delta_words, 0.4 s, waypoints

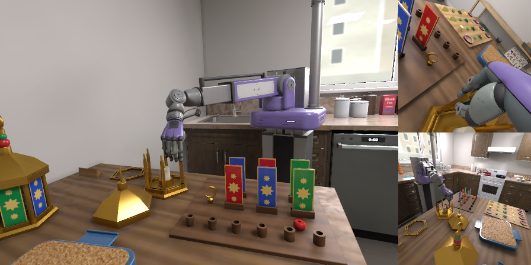R -83 224 726, 0 100 0, -5 0 -100, 3, tips 15 38 122, 22 59 122, 4 52 122, -13 52 119, -28 54 107. Base. Camera 1200, -1 19 98, 100 6 0

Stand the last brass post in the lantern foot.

R down 2 close 3t503509497i498491497m500500500r500500500l500500500 B500500500
